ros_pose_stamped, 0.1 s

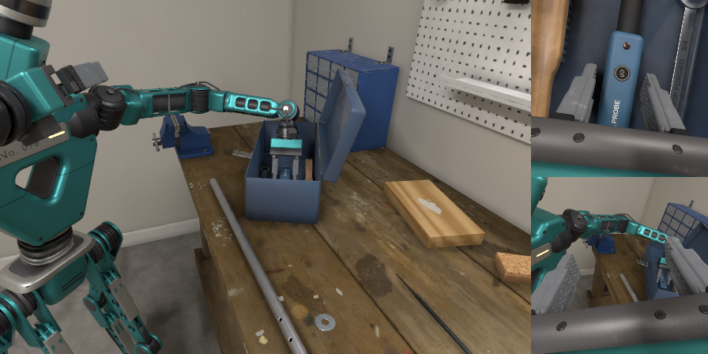R 325 -61 421, -38 92 -7, 84 37 39, 94. L 451 476 29, 15 -46 -88, -95 -32 0, 50. Camera 787 -392 549, -37 80 -48, 91 42 0
right_pose: {position: {x: 0.3254, y: -0.0612, z: 0.4213}, orientation: {x: -0.278, y: -0.676, z: -0.487, w: 0.477}}
right_gripper: {position: 0.0940}
left_pose: {position: {x: 0.4507, y: 0.4758, z: 0.0292}, orientation: {x: 0.786, y: -0.566, z: 0.202, w: 0.146}}
left_gripper: {position: 0.0497}

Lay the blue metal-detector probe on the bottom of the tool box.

right_pose: {position: {x: 0.3254, y: -0.0612, z: 0.4214}, orientation: {x: -0.278, y: -0.676, z: -0.487, w: 0.477}}
left_pose: {position: {x: 0.4507, y: 0.4758, z: 0.0332}, orientation: {x: 0.786, y: -0.566, z: 0.201, w: 0.146}}
